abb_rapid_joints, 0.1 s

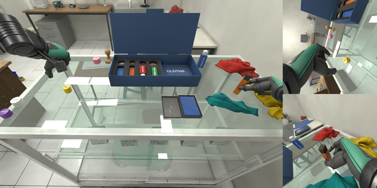R joints 88 98 -106 113 -153 26 -52, 502 -443 50, 61 46 -65, 60 -80 0, 20, tips 15 22 124, 15 71 125, 6 43 74, -10 40 66, -21 39 60. L joints 120 72 -116 120 56 -65 25, 504 318 130, 17 47 -87, -93 36 1, 35, tips 15 -12 125, 15 -81 125, 6 -43 74, -10 -40 66, -22 -39 60. Torso joints 362. Base. Head 0 44. Camera 94 0 415, 70 0 -71, 0 -100 0
T_ROB_R: MoveAbsJ [88.4,97.7,-106.5,113.0,-152.5,25.6,-51.7], vmax, fine, tool0;
T_ROB_R: g_MoveTo 19.7;
T_ROB_R: Set_thumb [15.2,22.4,124.2];
T_ROB_R: Set_index [15.2,71.1,125.2];
T_ROB_R: Set_middle [5.9,43.1,74.4];
T_ROB_R: Set_ring [-9.6,40.2,66.1];
T_ROB_R: Set_little [-21.5,38.9,59.8];
T_ROB_L: MoveAbsJ [119.8,71.8,-116.1,119.6,55.6,-65.3,25.3], vmax, fine, tool0;
T_ROB_L: g_MoveTo 35.4;
T_ROB_L: Set_thumb [14.9,-12.1,124.6];
T_ROB_L: Set_index [15.3,-81.5,125.4];
T_ROB_L: Set_middle [6.0,-43.4,74.3];
T_ROB_L: Set_ring [-9.7,-40.0,65.9];
T_ROB_L: Set_little [-21.6,-39.0,59.7];
Set_torso [361.7];
Set_base [0.0,0.0,0.0];
Set_head [-0.1,44.0];

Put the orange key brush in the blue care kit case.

T_ROB_R: g_MoveTo 14.5;
T_ROB_R: Set_thumb [15.2,26.0,124.2];
T_ROB_R: Set_index [15.2,67.1,125.2];
T_ROB_R: Set_middle [5.9,43.2,74.7];
T_ROB_R: Set_ring [-9.7,40.5,65.8];
T_ROB_R: Set_little [-21.1,39.3,59.7];
T_ROB_L: g_MoveTo 35.6;
T_ROB_L: Set_thumb [15.0,-12.1,124.6];
T_ROB_L: Set_index [15.3,-81.6,125.5];
T_ROB_L: Set_middle [5.7,-43.6,74.1];
T_ROB_L: Set_ring [-9.8,-40.1,66.4];
T_ROB_L: Set_little [-21.5,-39.0,59.8];
Set_base [-0.2,0.1,0.0];
